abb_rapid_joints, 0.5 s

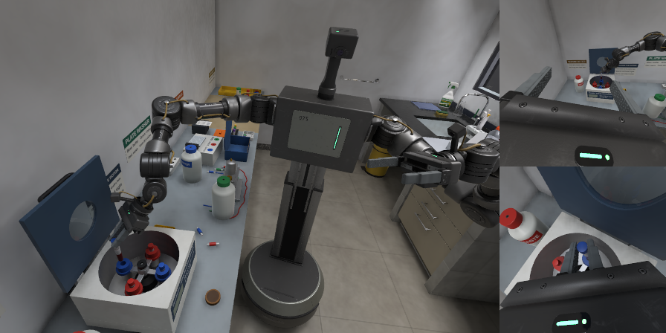R joints 98 52 -117 84 -50 -35 -28, 677 -546 266, 58 -42 -70, -59 -81 1, 18. L joints 70 46 -23 115 -56 8 -103, 548 158 643, 41 -91 -7, -87 -37 -32, 110. Torso joints 858. Base. Camera 1085 -26 940, -81 -20 -56, -29 96 7
T_ROB_R: MoveAbsJ [97.6,52.3,-117.2,83.6,-50.1,-34.9,-27.9], vmax, fine, tool0;
T_ROB_R: g_MoveTo 17.8;
T_ROB_L: MoveAbsJ [69.5,46.0,-23.1,115.4,-56.1,8.2,-103.3], vmax, fine, tool0;
T_ROB_L: g_MoveTo 110.0;
Set_torso [857.7];
Set_base [0.0,0.0,0.0];

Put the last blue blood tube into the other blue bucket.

T_ROB_R: MoveAbsJ [96.5,52.4,-117.4,83.3,-48.3,-35.1,-28.7], vmax, fine, tool0;
T_ROB_R: g_MoveTo 14.8;
T_ROB_L: MoveAbsJ [69.5,45.9,-23.1,115.3,-56.1,8.2,-103.3], vmax, fine, tool0;
